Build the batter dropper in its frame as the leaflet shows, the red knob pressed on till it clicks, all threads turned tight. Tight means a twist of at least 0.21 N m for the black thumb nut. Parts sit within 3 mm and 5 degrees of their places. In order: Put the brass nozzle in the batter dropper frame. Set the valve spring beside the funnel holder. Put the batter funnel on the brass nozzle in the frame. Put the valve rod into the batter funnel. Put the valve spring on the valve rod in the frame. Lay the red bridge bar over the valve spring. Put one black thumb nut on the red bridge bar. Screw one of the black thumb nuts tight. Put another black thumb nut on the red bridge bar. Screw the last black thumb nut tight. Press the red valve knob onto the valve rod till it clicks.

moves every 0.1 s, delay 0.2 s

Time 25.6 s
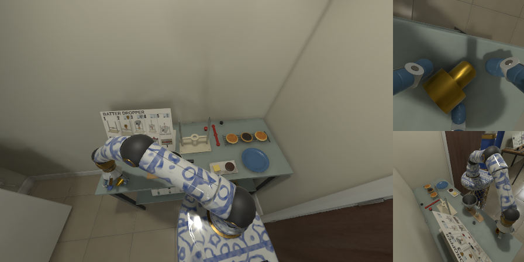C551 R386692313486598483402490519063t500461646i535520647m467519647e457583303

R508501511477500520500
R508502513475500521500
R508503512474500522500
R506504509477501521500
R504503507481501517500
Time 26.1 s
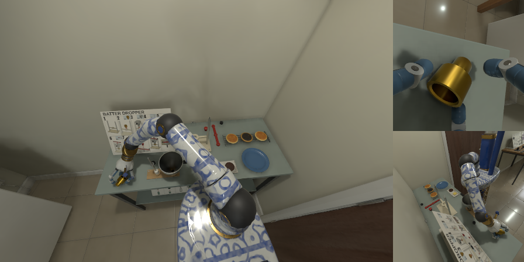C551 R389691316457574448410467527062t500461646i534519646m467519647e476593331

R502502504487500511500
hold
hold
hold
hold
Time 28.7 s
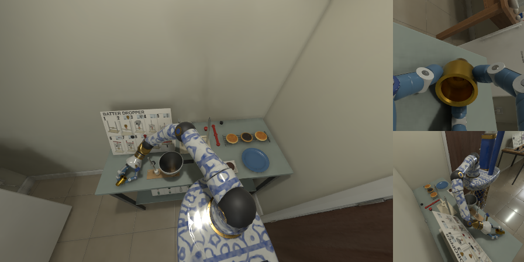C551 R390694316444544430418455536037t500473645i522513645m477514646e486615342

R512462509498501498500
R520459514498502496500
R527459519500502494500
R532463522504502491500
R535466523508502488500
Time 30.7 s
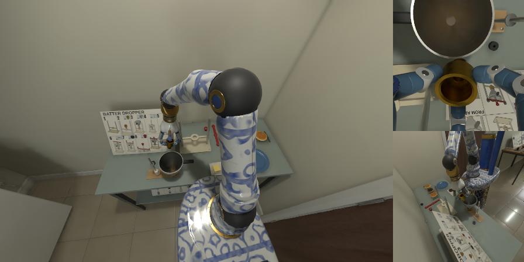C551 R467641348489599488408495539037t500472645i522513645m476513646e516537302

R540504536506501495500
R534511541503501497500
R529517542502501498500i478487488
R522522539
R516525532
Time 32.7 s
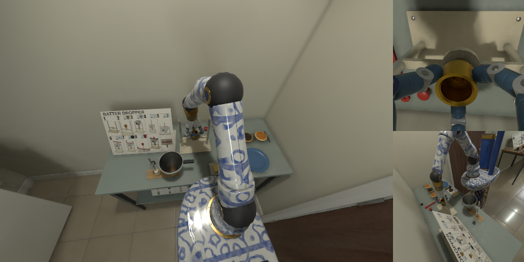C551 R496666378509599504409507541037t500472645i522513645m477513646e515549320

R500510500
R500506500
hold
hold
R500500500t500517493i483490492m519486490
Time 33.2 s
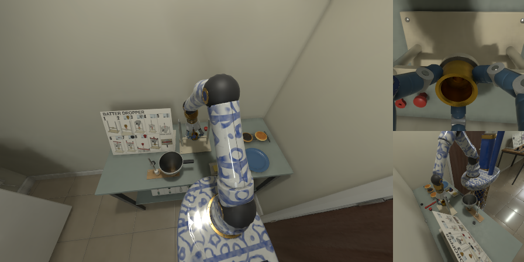C551 R496671379509600504409506541037t500473645i522513645m477513646e514551323

Rt500506498i494496498m507495497
Rt500499500i501500500m499500500
Rt500499500i501500500m499500500
Rt500498500i501501500m499500500
Rt500498500i501501500m499501500
Rt500495500i505503500m495503500
Ri506503500m495503500
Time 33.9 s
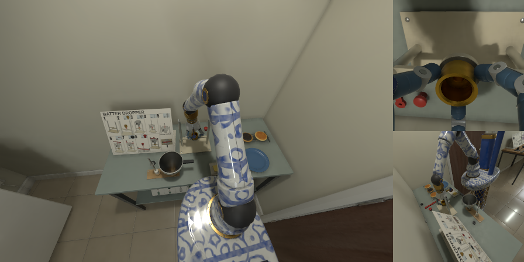C551 R496670379509600504409506541042t500470646i524514646m474515646e514551323

Ri505503501
Rt500498501i503502501
R500499500
R500492500
R501483501500501500500
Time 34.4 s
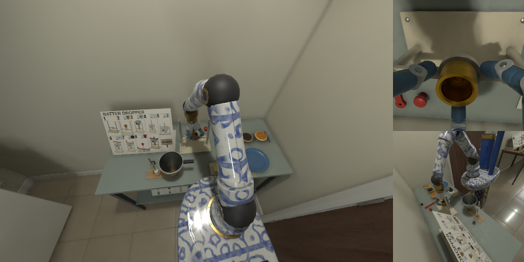C551 R496671379509600504409506541054t500464646i530517646m469518646e514551323

R504473503500504500500i501500500
R506468506501509500500
R508471513505517502500
R508480520509524505500
R506491529513529508500
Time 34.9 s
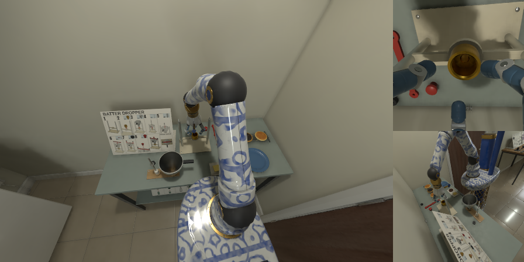C551 R497659381509600505413505550055t500464647i531518647m469518646e515547319

R503501535517531511500
R502512540518528512500
R501521543516524512500
R498529543512520511500
R495534540509517509500
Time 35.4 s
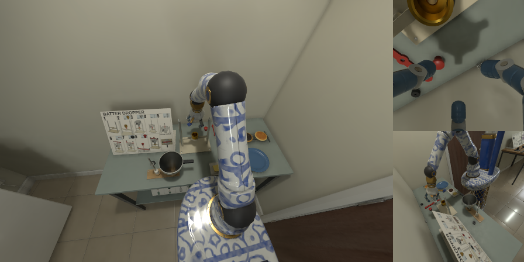C551 R499658399500596529451475583055t500464647i531518647m469518646e515547319

R493538536506515508500
R491541533503513507500
R491541526501511506500
R492538520501509504500
R495530512501506502500
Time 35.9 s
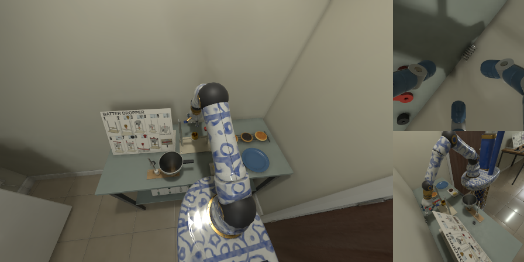C551 R496677419496592539482461590055t500464647i531518647m469518646e510563334

R497521505
R499511501501500501500
hold
R500501499
hold
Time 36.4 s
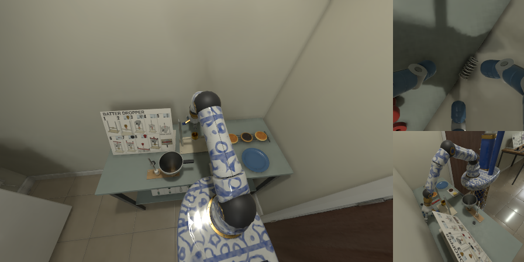C551 R494689424496591540490459591055t500464647i531518647m469518646e507575341

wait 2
Rt500503501i498499500m501499500
Rt500504501m501499501
Rt500511497
Rt500511497
Rt500511496
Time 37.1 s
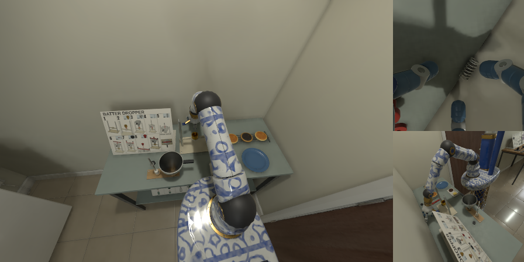C551 R494689424496591540490459591051t500467648i530517646m470517647e507575341

Rt500510496
Rt500510495
Rt500510495
Rt500509494
Rt500509494
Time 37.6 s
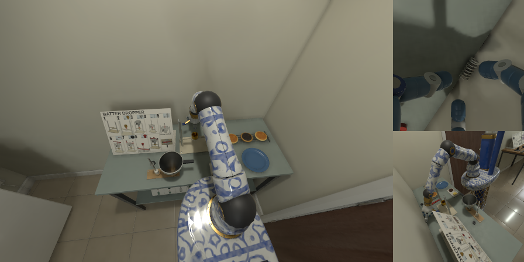C551 R494689424496591540490459591039t500485640i529517646m470517647e507575341

Rt500507495
Rt500506497
R500501501t500505498
R499506503t500505498
R498511506t500505498
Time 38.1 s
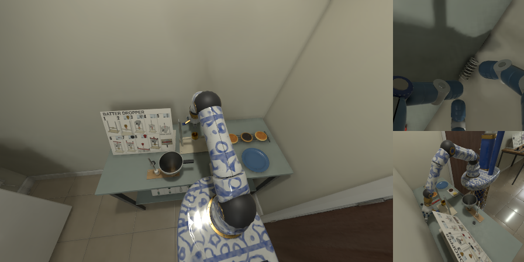C551 R494689424496591540490459591031t500498633i529517646m470517647e507575341

R498513507t500505497
R499513506500499500500t500505497
R499511505t500507492
R500509504t500506495
R500508503t500506495
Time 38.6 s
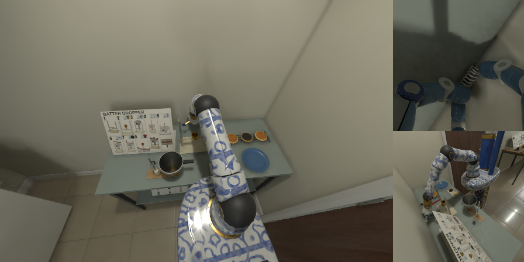C551 R493695427495592540489460591033t500506629i529517646m470517647e507581344

R500508502t500506495
Rt500506494
Rt500506494
Rt500506494
Rt500505494
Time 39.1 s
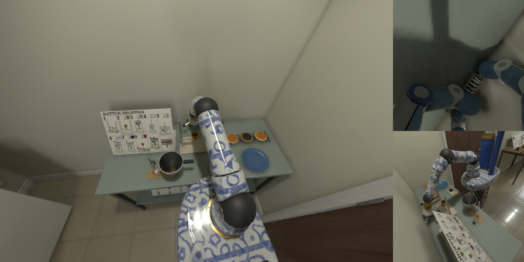C551 R493698428495591540489459591040t500516619i529517646m470517647e507585345

Rt500506492
R500501501t500506492
R500502501t500505493
Rt500503495m500501500
Rt500501496
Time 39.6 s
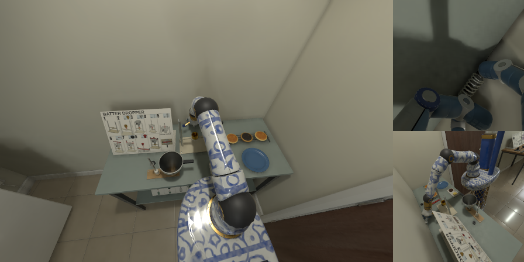C551 R493699429495591540489459591046t500526608i529517646m471516647e507585346

Rt500501497
Rt500501497
Rt500501499i497499501
hold
Rt500500501i497498501
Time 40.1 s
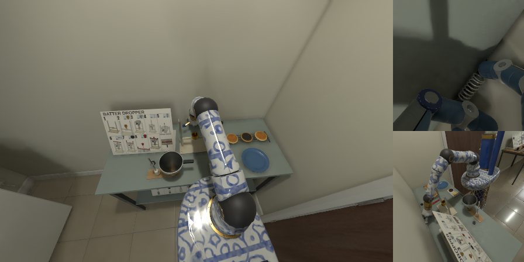C551 R493699429496591541489459591047t500528602i529517647m471516647e506585345

Ri497498501
hold
Rt500500499
Ri498498501
Rm500501500
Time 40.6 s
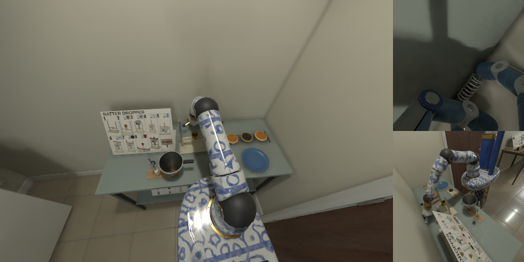C551 R493698429495591541489459591046t500528603i527516648m470516647e507585346

Rt500500501i499498500
Rt500500501
Rm499501500
hold
hold
R501502501t500500499
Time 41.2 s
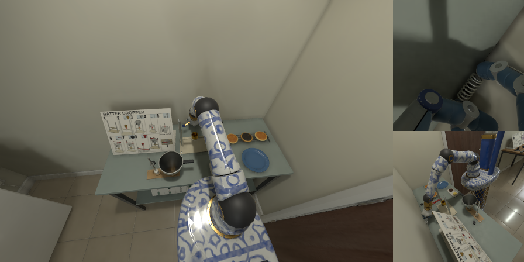C551 R493698429495591541490459591046t500528603i527516648m470516647e507585346

R501501501t500499500
R501500500t500499500i500498500
R501500500t500500501
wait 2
Rt500500499
hold
Rm499501500
hold
R500500500
R500499500i499498500
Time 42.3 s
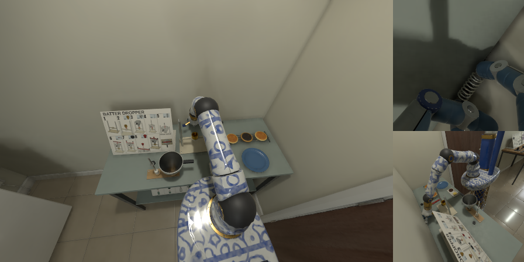C551 R493698428495591540489459591046t500528602i527515648m470516646e507585345

R500498500
Ri498499500m500501500
hold
hold
hold
Ri493497499m506498501
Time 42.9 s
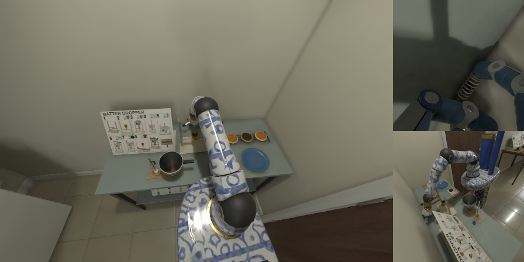C551 R493698428495591540489459591045t500528602i525513648m469516646e507585345

Rm505500502
Ri493497498m504500501
Ri493497498
Ri492497498
Ri492497498
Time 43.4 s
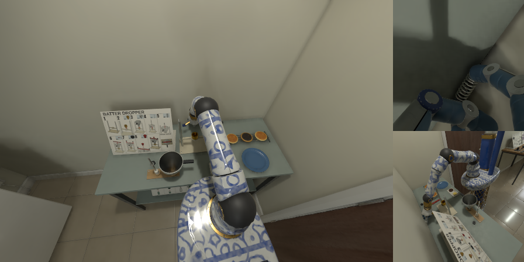C551 R493698428495591540489459591038t500528602i519510647m472516648e507585345

hold
Ri495500499
Ri497502499
Ri499504500
Ri501505500
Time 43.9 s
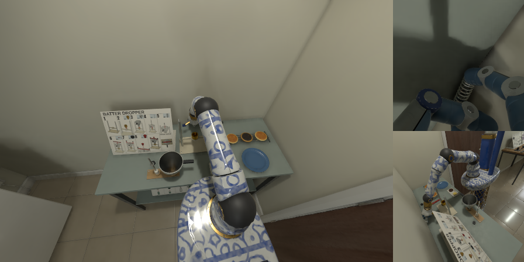C551 R493698428495591540489459591035t500528602i515508646m471516648e507585345

hold
R501499500
R501495495i500496500
R501490490i500492499
R501486486i499491499
